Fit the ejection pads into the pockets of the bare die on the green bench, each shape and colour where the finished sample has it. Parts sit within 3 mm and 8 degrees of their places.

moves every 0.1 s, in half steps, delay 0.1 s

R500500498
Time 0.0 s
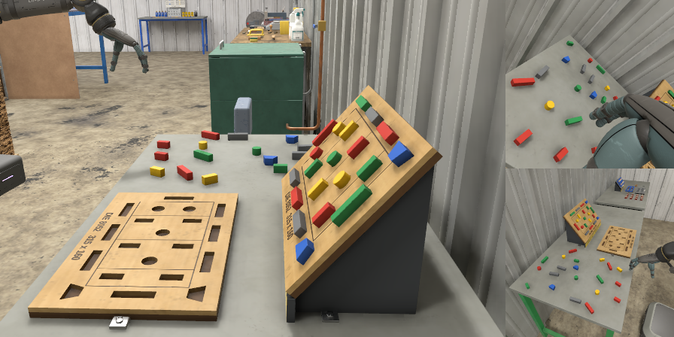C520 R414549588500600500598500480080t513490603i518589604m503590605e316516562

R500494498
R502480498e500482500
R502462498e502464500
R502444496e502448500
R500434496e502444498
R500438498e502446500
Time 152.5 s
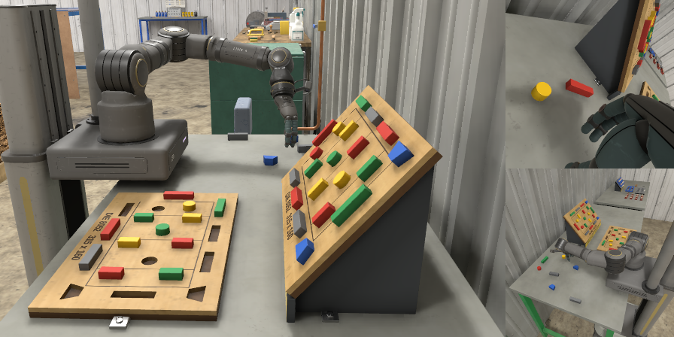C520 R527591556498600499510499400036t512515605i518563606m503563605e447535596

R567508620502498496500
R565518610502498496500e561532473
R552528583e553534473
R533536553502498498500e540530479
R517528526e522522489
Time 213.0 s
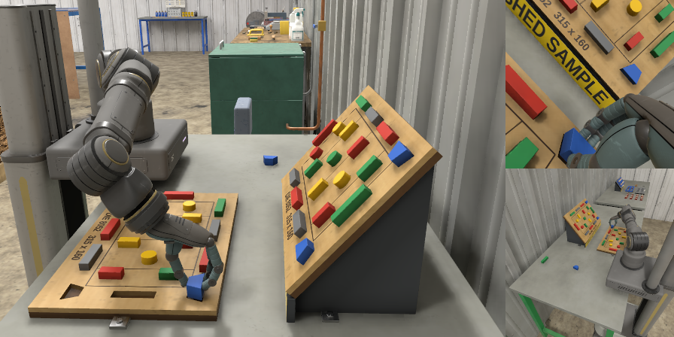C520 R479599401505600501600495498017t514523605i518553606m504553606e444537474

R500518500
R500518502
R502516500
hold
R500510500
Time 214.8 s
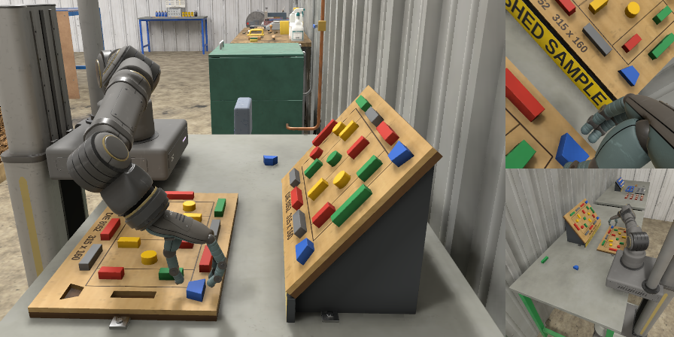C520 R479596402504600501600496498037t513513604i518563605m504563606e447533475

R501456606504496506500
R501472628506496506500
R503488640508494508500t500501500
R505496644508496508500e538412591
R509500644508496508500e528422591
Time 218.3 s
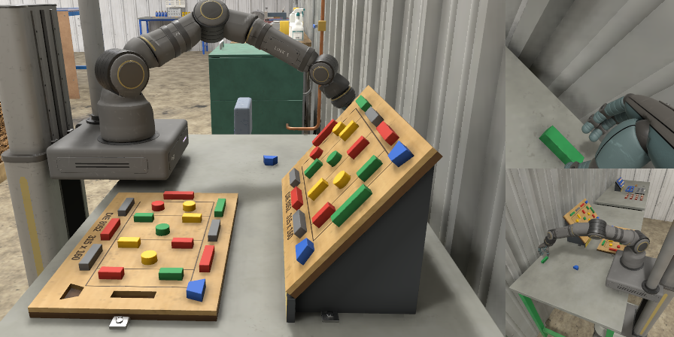C520 R573594556499600500600501493036t513515605i518564605m504563605e474516566

hold
hold
R500500496500500500500
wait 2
R502512496t500505500i500496500m500496500
R502524496
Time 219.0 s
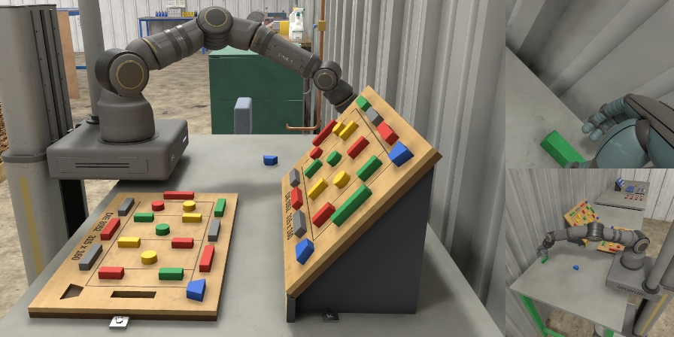C520 R575597556500600500600500493036t513515605i518564605m504563605e477521566

R502532498t500505500i500496500m500496500
R500530498t500504500i500496500m500496500
R500522498t500504500i500496500m499496500
R500514498t500504500i500496500m499496500
Rt500505500i500496500m500496500e500508504
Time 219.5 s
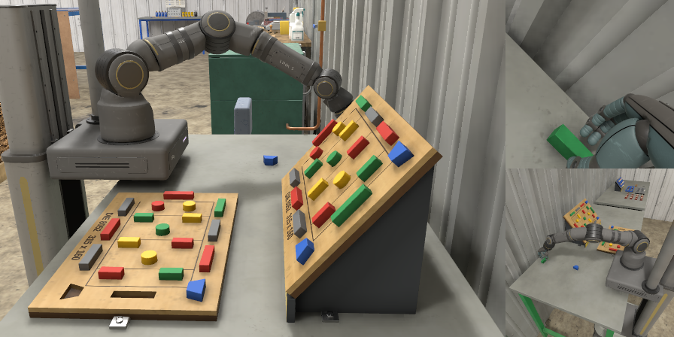C520 R575603556500600500600500493022t513522605i518557605m503557605e478524566

Ri500496500m500496500
Rt500505500i500496500m500495500
R500496498t500505500i500496500m500495500
R498480498t499500500i500496500m501500500
R494460496t500506498i500497499m500499499
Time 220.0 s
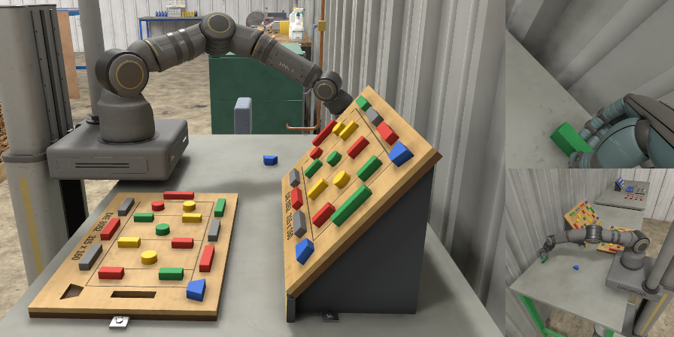C520 R575603556500600500600500493013t513526605i518552605m503552606e478524566

R474436495500510500500t501513495i499494497m500497498
R450422491500520500500t502518494i499492497m500495498
R416432484500532500500t502516494
R389452475500538500500i500490497m500494498e413434554
R371476463500540502500t501514495e407442552
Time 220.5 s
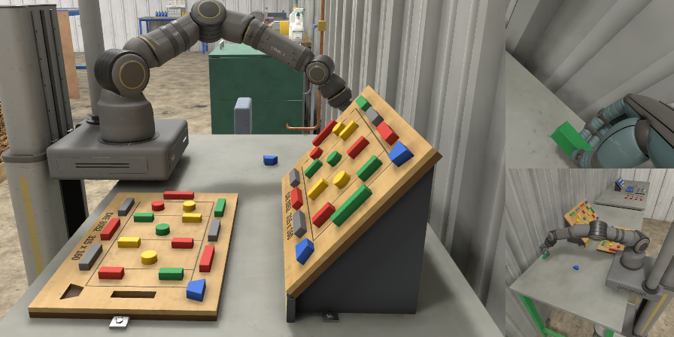C520 R566591555500600500598500481010t513529604i517552605m503552605e467512573

R367490453500542502500e409454546
R369498443500542502500e415464540
R372500435500544500500e421474534
R378500425500542500500e431480528
R382500417500542502500e440486521
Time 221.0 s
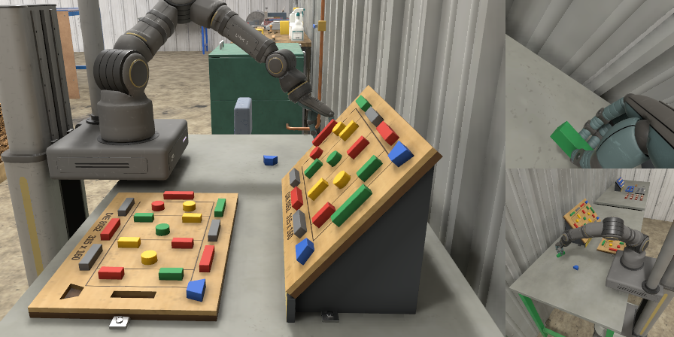C520 R539589544501600500588500453010t513529604i518552605m503552605e450503580

R390500409500542502500e454490513
R398500400498544502500e466492507
R405500392498544500500e484492500
R413500386498542502500e500492494
R421500380500542502500e518492486
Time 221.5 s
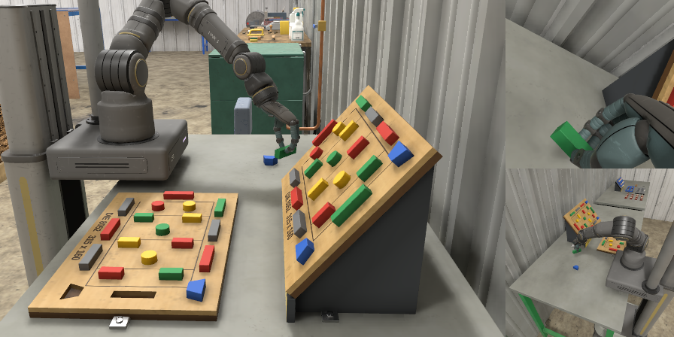C520 R517589525501600500570500428010t513529604i518552605m503552605e443500581

R427500376500542502500
R435500374500542500500
R439500371498542500500
R445500369498542500500
R449500367500542500500
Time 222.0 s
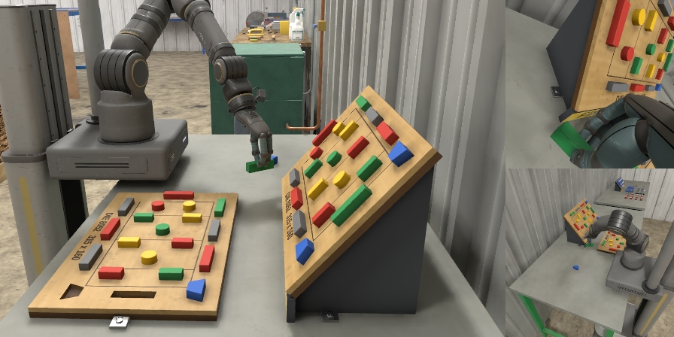C520 R502589499500600500545500411010t513529604i518552605m503552605e452498573

R453500367500542500500
R455500365500542500500
R455500365498542502500
R457498365498542502500e578538430
R457498365498540500500e574544422
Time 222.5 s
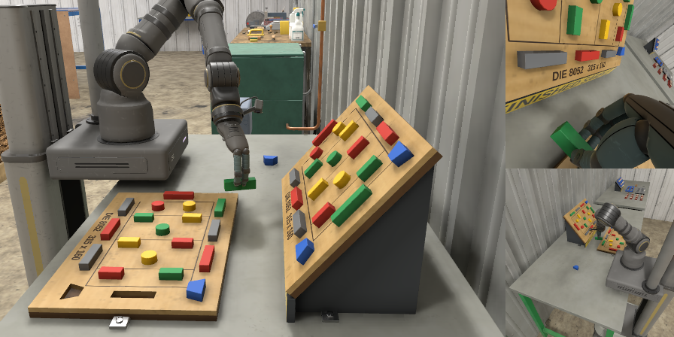C520 R492589471500600500516500401010t513529604i518552605m503552605e468501558

R457500365500536500500
R455500365500524500500
R453500367
R449498367
R445498369
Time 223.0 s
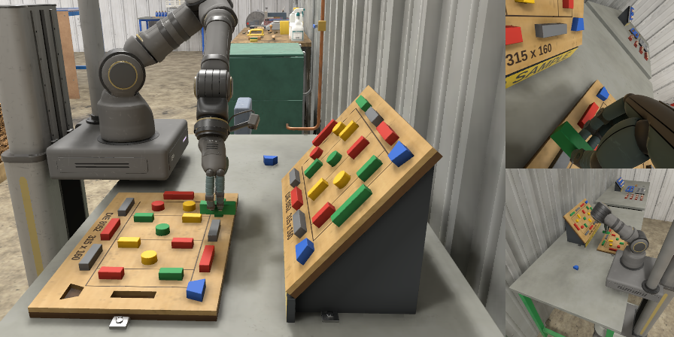C520 R483589443500600501496501400010t513529604i518552605m503552605e476505535

R441498369e483506376
R437498373e479514382
R431500378
R425504382
R423514392
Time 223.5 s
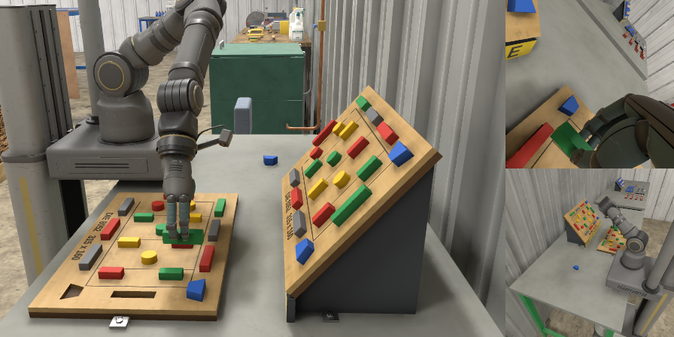C520 R471589418500600501496501400010t513529604i518552605m503552605e473507514

R426528404t501513496i499490496m501493497
R444538433
R465544461
R486532484
hold
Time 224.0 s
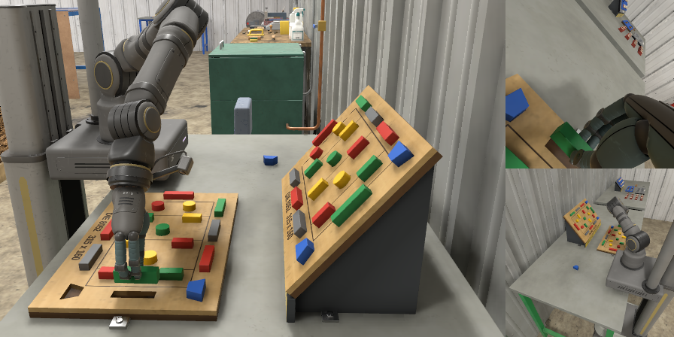C520 R457596400500600501496501400010t513528604i517551604m504551605e465514495

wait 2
R500500500
hold
R500500502
R498502504500498500500
R498504504500496502500
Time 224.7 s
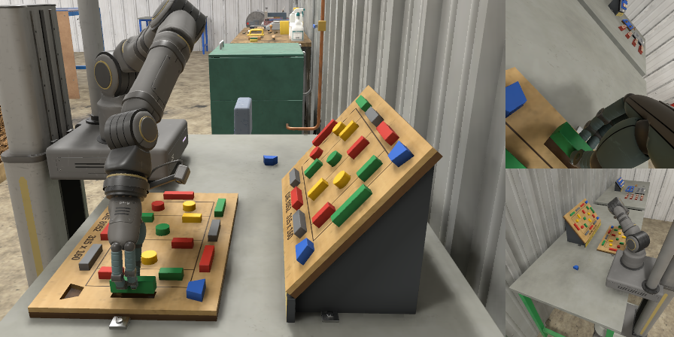C520 R457597400500600500496500400010t513528604i517551604m504551605e465514495

R498504504
hold
hold
hold
R500502500502498500500
R500506500
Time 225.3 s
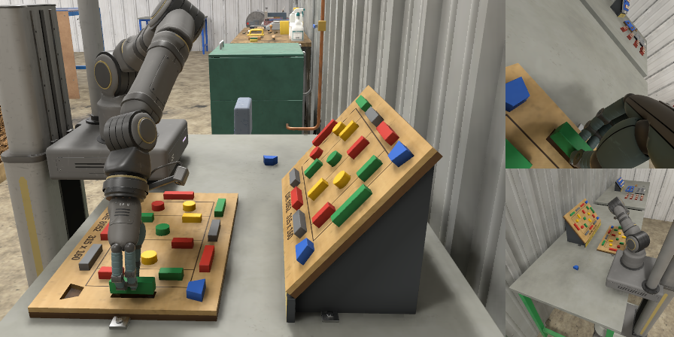C520 R456598400499600500498500400010t513528604i517551604m504551605e464513494

R500510500
R502512500
R502516500
R500518500
R500518502e504512496
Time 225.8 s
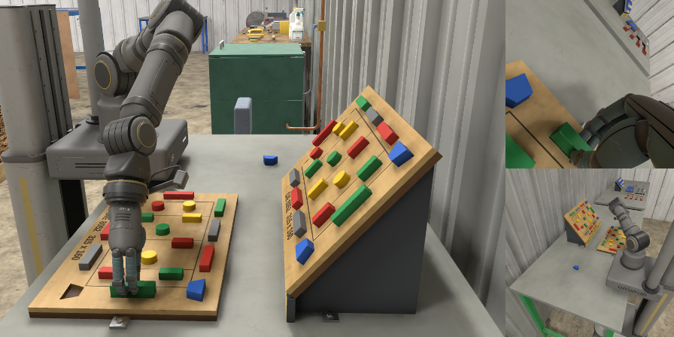C520 R456600400499600501499501400010t513528604i517550604m504551605e464514493

R502518502t501515495i500492498m500495498
R502516500
hold
hold
hold
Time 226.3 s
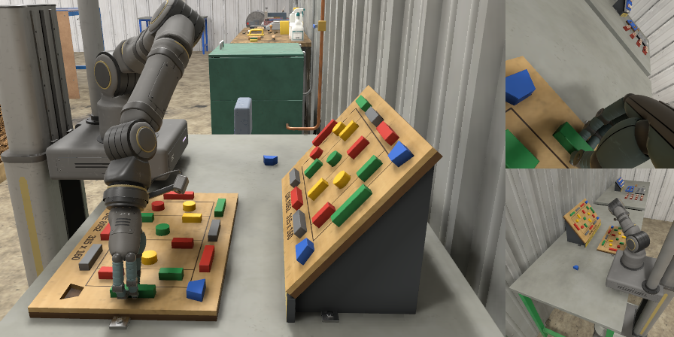C520 R456602400499600501499501400010t513528604i518550605m504550604e464515493

R502504500t501508498i500496499m500498499
R502498500t500501500i500501500m500499500
R502496500t500499500m500501500
R502496500t500499500i500502500m500502500
R502494500t500498500i500502500m500502500
R502490500t500498500i500503500m500503500
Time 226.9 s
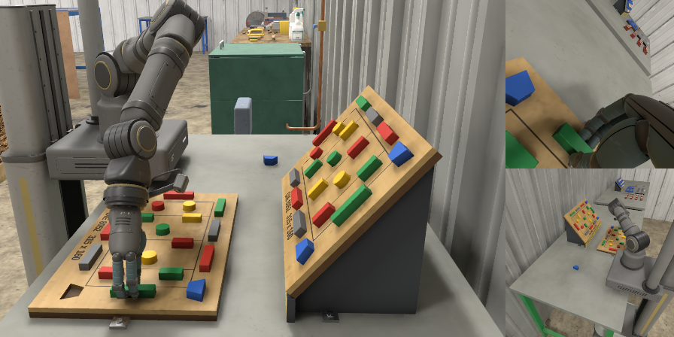C520 R456601400499600501499501400015t513525605i518553605m504553605e465515493

R502476504t500491499i500508500m500508500
R504460512498500500500t500487499i500514500m500514500
R513450542496502500500
R522450575492504500500t500493500
R535462605490506502500
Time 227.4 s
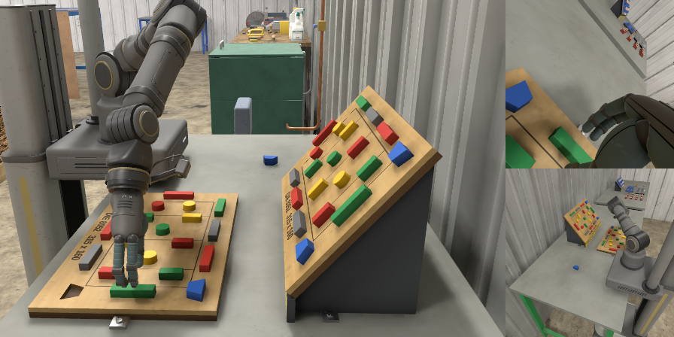C520 R458593405499600499498499400042t512512604i518567605m504567605e466508500

R543476623490506502500
R549490631490506502500
R551496635490508502500
R553500635490508502500
R557500633492508502500
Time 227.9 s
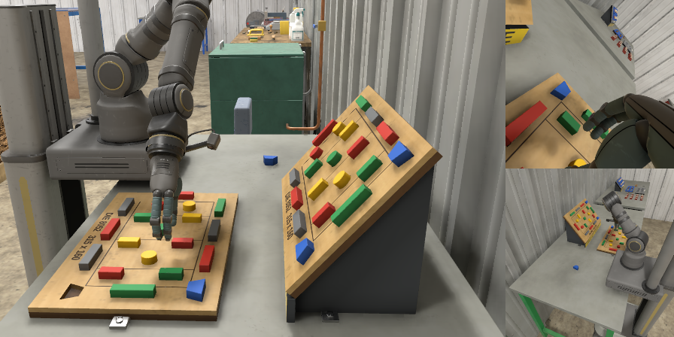C520 R467590429498600492493492401044t512511604i518567605m504567605e468499519

R559500629492506502500
R561498627492506502500e543606697
R563496627494506502500e517622696
R565494626494506502500
R565496626496506502500
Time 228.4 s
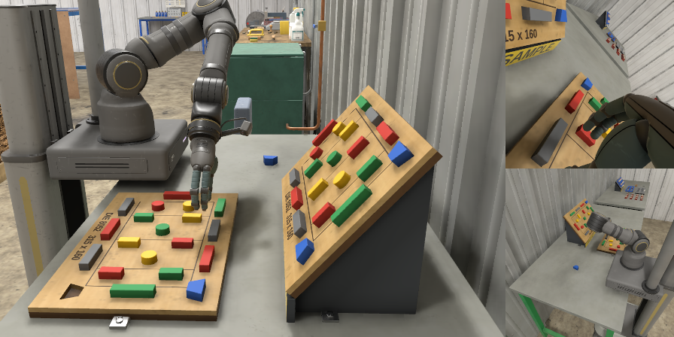C520 R480590456496599486489486402044t512511604i518567605m504567605e477513556

R563498625498506500500
R561500625500506500500
R561500627500506500500
R559502627502506500500e426556572
R557502629504506500500e429546558
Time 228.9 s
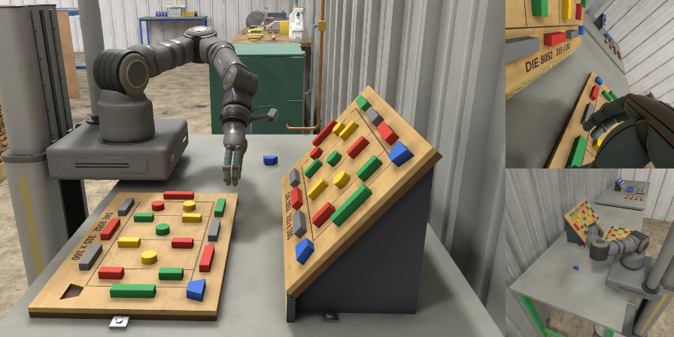C520 R493590483496599484485484402044t512511604i518567605m504567605e466533585

R555504629506504500500e435534546
R553502629508504500500e439520537
R549504631508504500500
R545504633510504498500
R541502633510504498500
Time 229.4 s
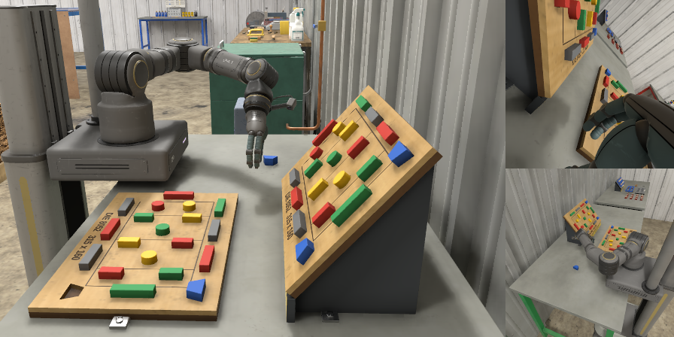C520 R505590513496599488481488403044t512511604i518567605m504567605e450541596

R537504633512504498500
R531504633512504498500e466500513
R525506633512504496500
R517512632512502496500
R511522622512502496500
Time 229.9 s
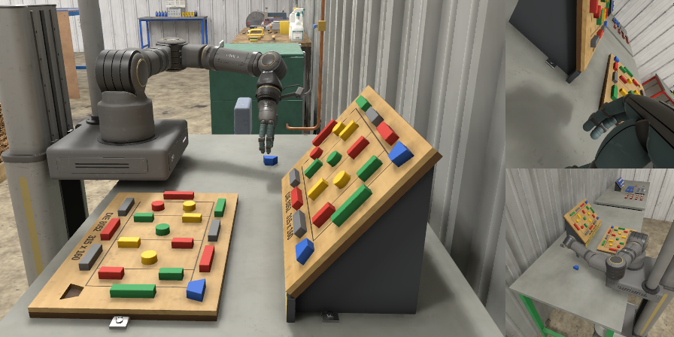C520 R511591539499600495478495403044t512511604i518567605m504567605e443541598

R506530592510502498500
R503536558
R503528526
hold
hold
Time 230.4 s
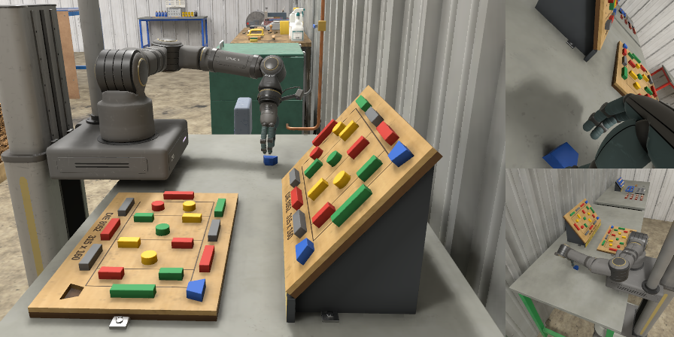C520 R512597555500600500477500403044t512511604i518567605m504567605e439541599

R500500498
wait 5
R500500496
hold
hold
hold
R502512500500502500500t500504500i500497500m500498500e502512500
R502524500t500506500i500495500m500496500e506518500
R502532500m500496500e506522498
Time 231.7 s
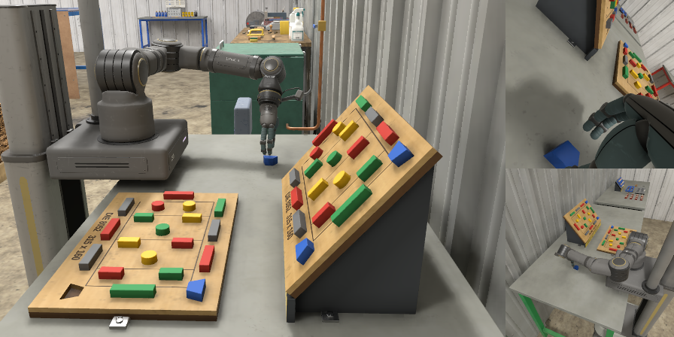C520 R512598555500600500477500403041t513512604i518566605m504566605e440543599

R502530498t500505500i500496500m500496500
R500522498t500504500i500496500m500496500
R500514498t500504500i500496500m500496500
Rt500504500i500496500m500496500
Rt500504500i500496500m500496500
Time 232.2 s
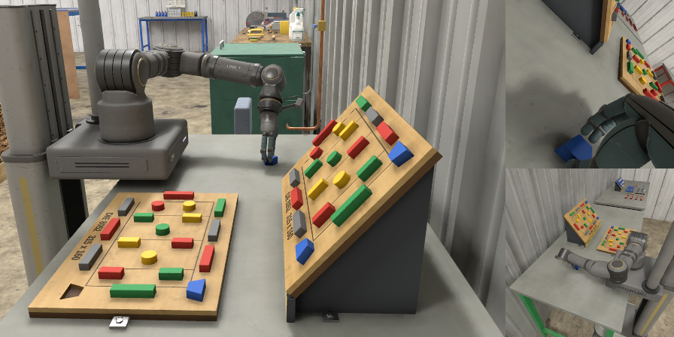C520 R512603555500600500476500403028t513519604i518559605m504560605e440545599

Rt500504500i500496500m500496500
R502496498t500504500i500496500m500496500
R500480498t500499500i500501500m500496500
R500460492502498502500t500503499i500499500m499500500
R493436470508490502500t501510497i500495498m500499499
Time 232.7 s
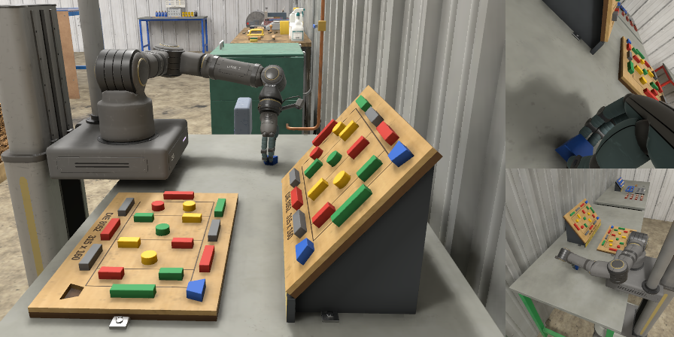C520 R512602555500600500476500403022t513521605i518556605m504555605e440543599

R485422442512480502500t501517495i499491497m500497498
R476434409514470502500i499490497m500495498e488444498
R469456381516462502500e500442492
R467480365516460502500e520440484
R467492357514458504500e539432473
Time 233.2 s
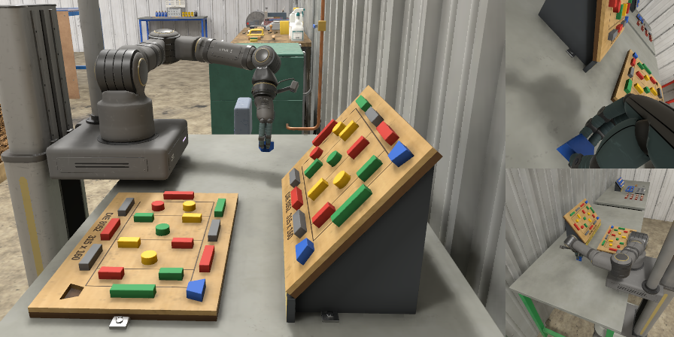C520 R508589540498600509494509401018t513524604i517555605m503556605e440531598

R469498357512458504500e559424459
R469500355510458504500e573418442
R469500355510458504500e582412422
R469500355508460506500
R469500357508460506500
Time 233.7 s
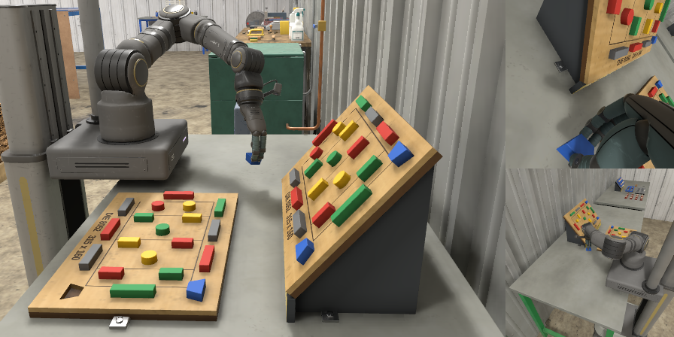C520 R501589510491598518524519405018t513524604i517555605m503556605e455514585

R467500357506458504500
R465498359504458502500
R461498359502458502500e536432347
R459498361500458502500e524448347
R455498361498460500500e514464350
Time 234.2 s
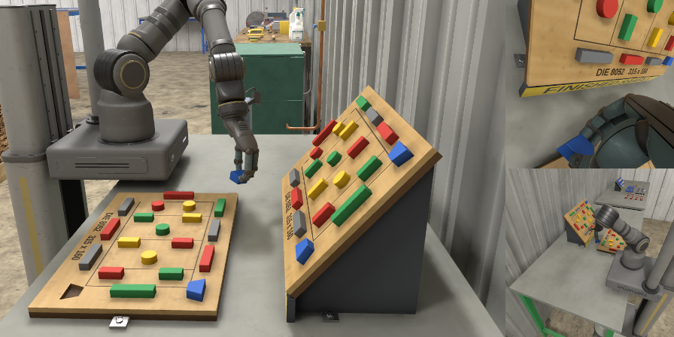C520 R493589481483597518550524417018t513524604i517555605m503556605e466497554

R451498363498460498500e502474354
R445498365498460496500e497488360
R439498367496460496500e493500366
R433498370496460494500e489512372
R427498374494460492500e485522376
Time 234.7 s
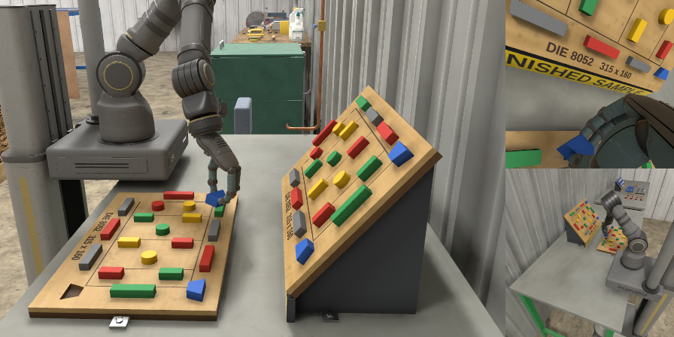C520 R482589452480597512572523434018t513524604i517555605m503556605e466495524

R421498378496460490500
R413498382496462490500
R407498386496462488500
R399500392496462486500
R393500397496462484500
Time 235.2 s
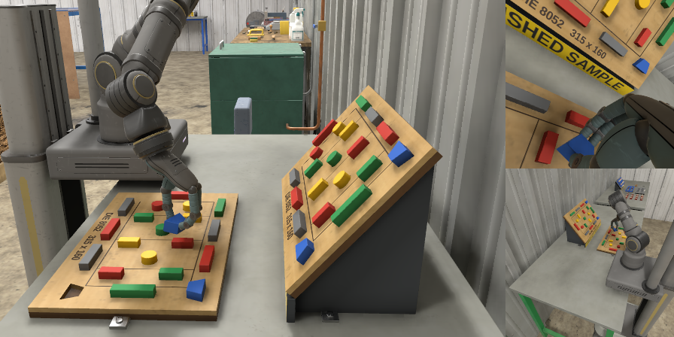C520 R465589427484599504589516457018t513524604i517555605m503556605e459503499

R388500405498462484500
R386504411498462484500
R384516421500462484500
R392528431500466484500
R417540454500472488500
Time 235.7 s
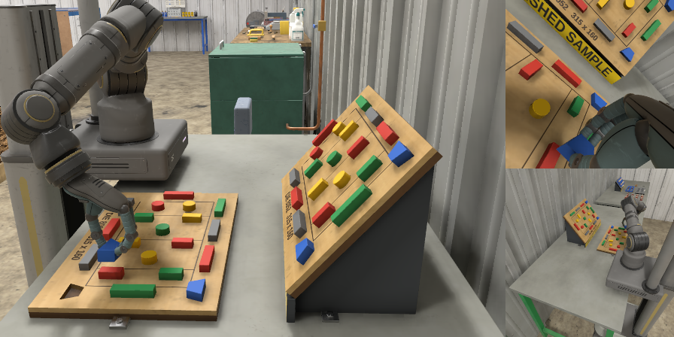C520 R444590409494600500598506482018t513524604i517555605m503556605e444515480

R449544473500480492500
R478532491
hold
hold
R502500500498500500500
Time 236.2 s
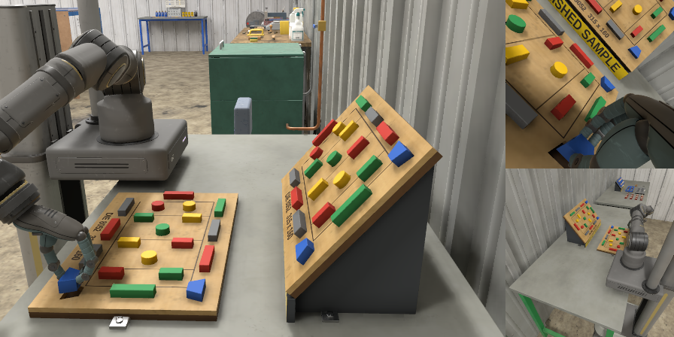C520 R433597403500600500600500496018t513524604i517555605m503556605e430529472

Rt500513496m501495498
hold
hold
hold
hold
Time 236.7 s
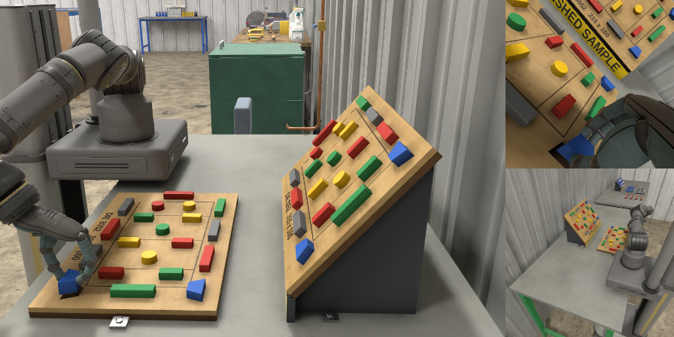C520 R433597402500600500600500496018t512524604i517555605m504555604e430529472

R502498502
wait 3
R500502504502500498500
R498506506504502496500
R498510506504502496500
R500510502
R500510500
